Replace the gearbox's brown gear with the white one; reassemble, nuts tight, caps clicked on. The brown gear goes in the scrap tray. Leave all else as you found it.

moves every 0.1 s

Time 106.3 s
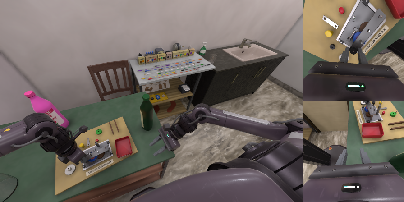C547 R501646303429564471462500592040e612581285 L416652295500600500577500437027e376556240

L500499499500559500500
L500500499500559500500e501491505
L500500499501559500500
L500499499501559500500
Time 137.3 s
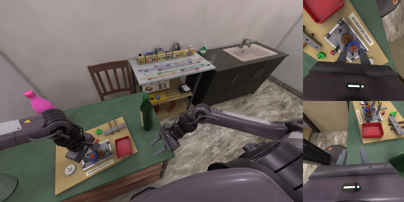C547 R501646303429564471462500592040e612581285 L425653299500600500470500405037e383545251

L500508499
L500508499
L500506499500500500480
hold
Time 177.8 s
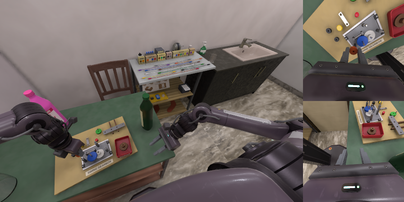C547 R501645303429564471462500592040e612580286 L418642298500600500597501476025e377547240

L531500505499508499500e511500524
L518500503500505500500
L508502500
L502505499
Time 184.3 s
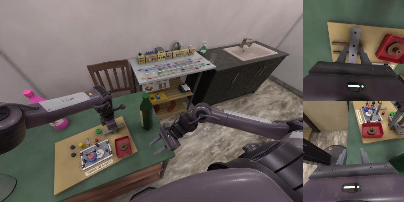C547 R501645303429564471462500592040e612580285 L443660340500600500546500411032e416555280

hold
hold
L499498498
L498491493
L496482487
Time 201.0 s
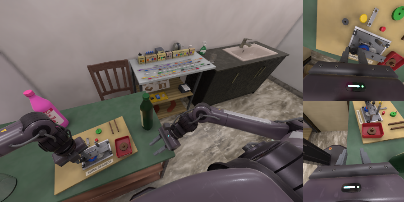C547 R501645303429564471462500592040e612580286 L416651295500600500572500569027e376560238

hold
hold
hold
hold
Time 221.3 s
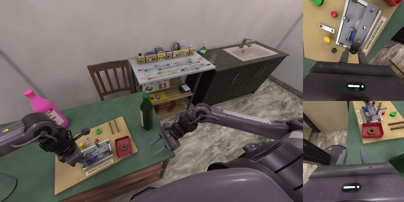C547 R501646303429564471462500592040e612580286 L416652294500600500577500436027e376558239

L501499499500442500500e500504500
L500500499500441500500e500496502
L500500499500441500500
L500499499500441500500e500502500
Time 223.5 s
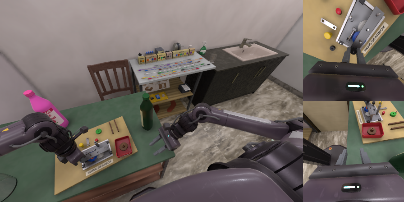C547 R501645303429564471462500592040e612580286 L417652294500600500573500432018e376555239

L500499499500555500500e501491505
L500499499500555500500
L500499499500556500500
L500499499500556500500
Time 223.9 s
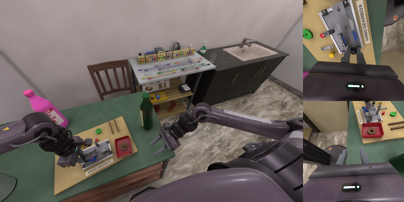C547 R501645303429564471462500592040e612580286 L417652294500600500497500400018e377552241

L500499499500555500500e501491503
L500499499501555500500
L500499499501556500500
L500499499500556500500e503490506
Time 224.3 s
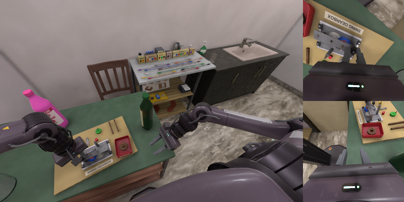C547 R501645303429564471462500592040e612580286 L416651294500600500424500435018e377548242

L500499499500556500500
L500499499501555500500
L500499498501555500500
L500499498500556500500e500499500
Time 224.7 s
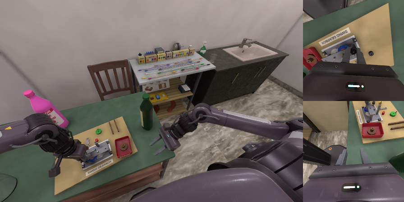C547 R501646303429564471462500592040e612580285 L416652294500600500401500514018e378545243

L500499499500556500500
L500499499500555500500e501500502
L500499499500556500500
L500500499500556500500
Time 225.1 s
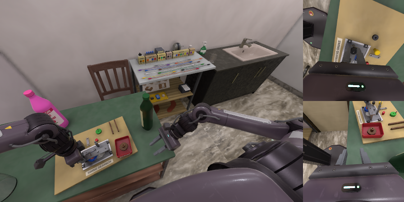C547 R501645303429564471462500592040e612580286 L417652295500600500444500583018e378544244

L500499499500556500500e499503499
L500499498500554500500
L500500498500541500500
L500500498500526500500
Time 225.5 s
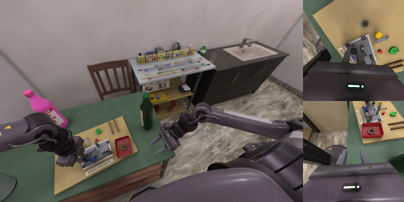C547 R501645303429564471462500592040e612580286 L416652295500600500507500600018e378544243

L500499498500513500500
hold
L501500498500503500500
hold
L501500498500502500511
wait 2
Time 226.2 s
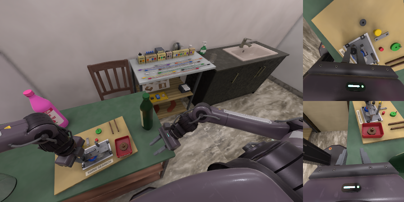C547 R501645303429564471462500592040e613580285 L416652295500600500513500599018e379544243

hold
L501500498500502500500
hold
L500498499500499500500
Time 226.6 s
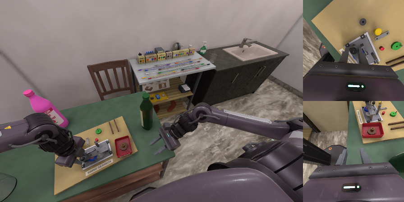C547 R501645303429564471462500592040e612580286 L417652294500600500515500599029e379544244

L499492499500487500500
L499485500500473500503
L498486500500461500500
L495491501500453500500
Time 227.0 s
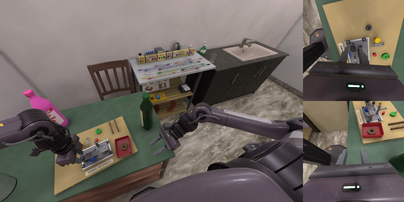C547 R501645303429564471462500592040e612580286 L416647295500600500469500595032e378544242

L490496503500450500500
L485499506500449500500e498505497
L480500508500449500500e498504497
L476499509501450500500e498505496
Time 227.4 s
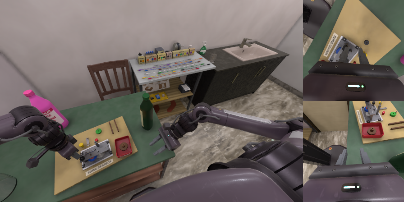C547 R501645303429564471462500592040e612580286 L409646298500600500411500546032e376546239

L475500509500450500500e498506497
L477503509500449500500e500508501
L481512507500449500500e500512502
L485521505500451500500e501516504
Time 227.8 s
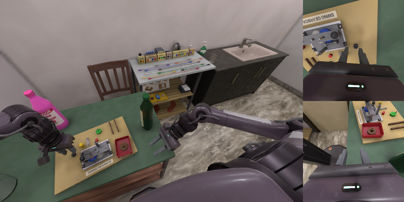C547 R501645303429564471462500592040e612580286 L399650302501600500404500471032e376550238

L490524504500459500500e502517507
L495521502500469501500e503514506
L498514500501483501500e502509505
L499509499
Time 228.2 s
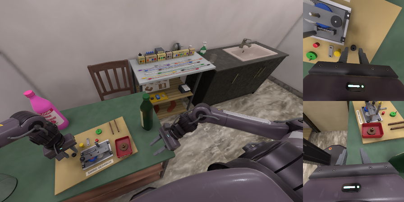C547 R501646303429564471462500592040e612580285 L397659303500600500422500437032e377556240

hold
hold
hold
hold
L501504499
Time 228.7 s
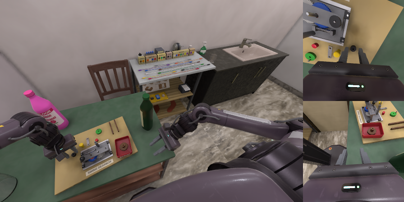C547 R501646303429564471462500592040e612580286 L397660303500600500422500437032e377556240

L502508499
L501509499
L500506500500500500478
L501503500
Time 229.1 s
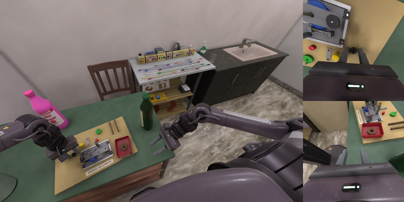C547 R501646303429564471462500592040e612580286 L397663303500600500422500437032e377558241

hold
hold
L500499499
hold
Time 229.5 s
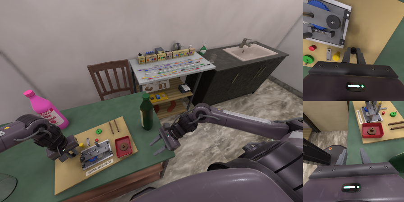C547 R501646303429564471462500592040e612580286 L397663303500600500422500438018e377558241

L501498499500498500500
L504491499500486500500
L509482500500472500500
L519470501500459500500
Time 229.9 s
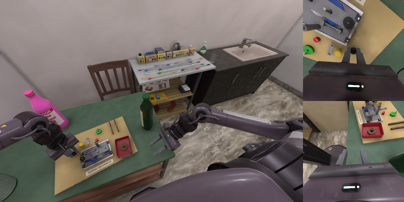C547 R501646303429564471462500592040e612580285 L400658303500600500444500417017e377558240

L528461502500452500500e501491504
L535466502500449500500
L540476503499448499500
L541488503499448499500e511499523
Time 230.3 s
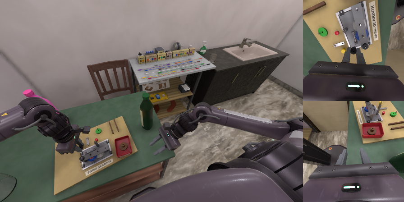C547 R501645303429564471462500592040e612580286 L416644305500600500518500402017e378555244

L540497503500449499500e513497525
L539500503500450500500e515496526
L539500503500450499500e516492527
Re499503501 L534499503500449499500e518481526
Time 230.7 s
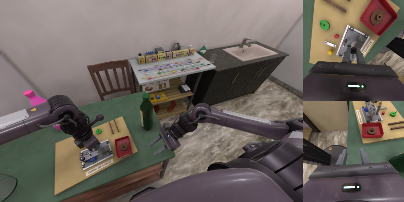C547 R501645303429564471462500592040e612580285 L433645307500600500581500441017e384553255

L528499502500449500500e517481522
L520499501500454500500e511494514
L512500500500462499500e506504507
L505503499500477499500e502506503
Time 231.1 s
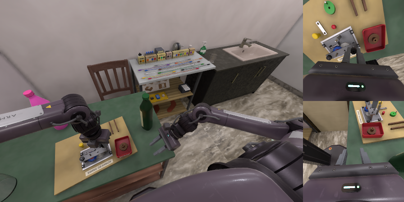C547 R501645303429564471462500592040e612580285 L441645307500600500600500500017e389549261

L501506498500492500500e501506502
L499506499
L500504499
L500501499
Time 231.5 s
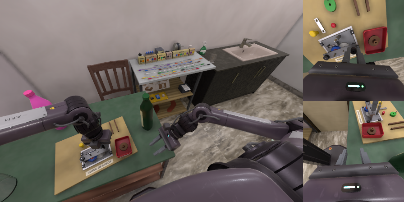C547 R501645303429564471462500592040e612580285 L441647307500600500600500503017e390551262

hold
hold
L499501498
L499502497
L499502498
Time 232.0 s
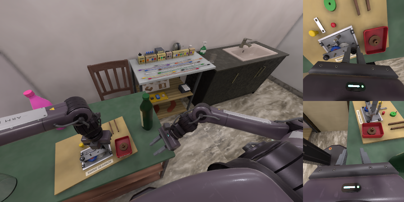C547 R501645303429564471462500592040e612580285 L441648307500600500600500503017e390552261

L499503499
L500504499
L500503499
L500502498
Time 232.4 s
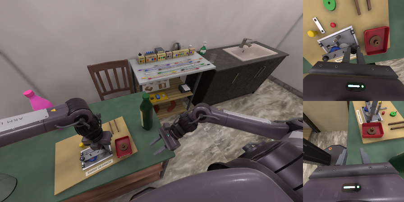C547 R501645303429564471462500592040e612580285 L441649307500600500600500503017e390553262

hold
hold
L500502498
L500504499500505500500
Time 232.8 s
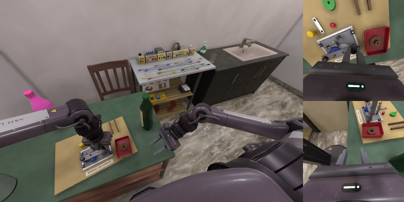C547 R501645303429564471462500592040e612580285 L441650307500600500600500502017e390553261

L500504499500525500500
L500501498500547500500
L500500498500557500500e504487504
L500500498500558500500
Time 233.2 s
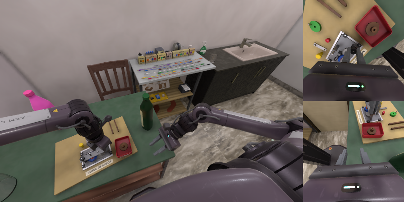C547 R501645303429564471462500592040e612580285 L441651307500600500578500437017e391550263

L500500498500558500500
L500500498500559500500e505486504
L500500498500559500500
L500500498500558500500e506485504
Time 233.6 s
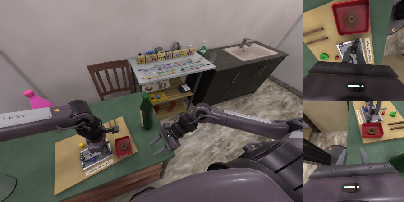C547 R501645303429564471462500592040e612580285 L441651307500600500501500400017e393544264

L500500498500558500500
L500500498500559500500e509485505
L500500498500559500500
L500500498500558500500e507491504
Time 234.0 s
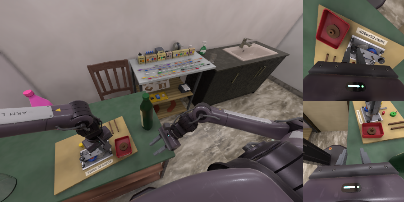C547 R501645303429564471462500592040e612580285 L441651307500600500423500436017e397537266

L500500498500558500500e503496502
L500500498500558500500e499501500
L500500498500558500500
L500500498500558500500e501501501
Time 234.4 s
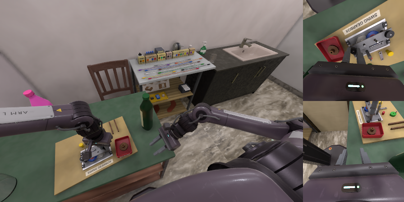C547 R501645303429564471462500592040e612580285 L441651307500600500402500519017e398536266

L500500498500558500500e499503500
L500500498500559500500e499501500
L500500498500559500500e500502501
L500500498500558500500
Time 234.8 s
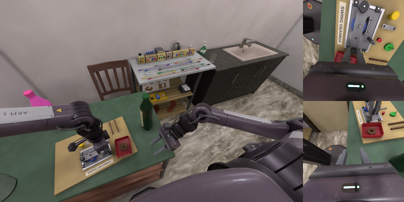C547 R501645303429564471462500592040e612580285 L441651307500600500453500588017e397536266

L500500498500558500500e501501501
L500500498500558500500
L500500498500558500500
L500500498500556500500
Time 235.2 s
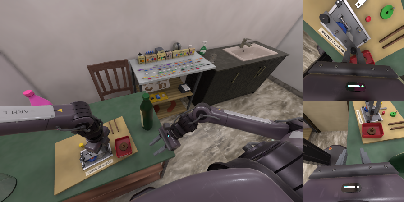C547 R501645303429564471462500592040e612580285 L441651307500600500538500593017e399533267

L500500498500541500500
L500500498500524500510
L500500498500511500500
hold
